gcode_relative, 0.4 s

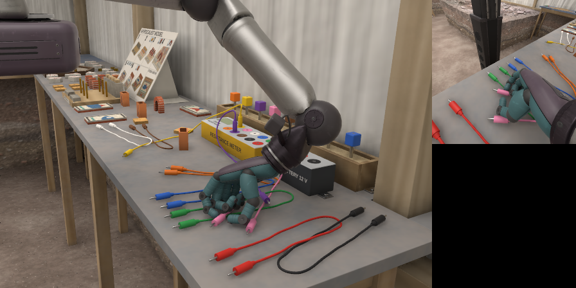R 330 -256 0, -44 -24 -87, -48 88 0, 9, tips 17 30 106, 18 64 108, 7 44 74, -10 40 66, -21 39 60. Base. Camera 28 -824 352, 43 85 -31, 89 -45 1

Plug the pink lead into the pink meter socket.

G91 G1 X0.0 Y0.0 Z0.0 A0.0 B0.0 C0.0 S2.5
M100 (thumb) 1.0 5.2 -0.1
M100 (index) 1.2 -5.1 0.0
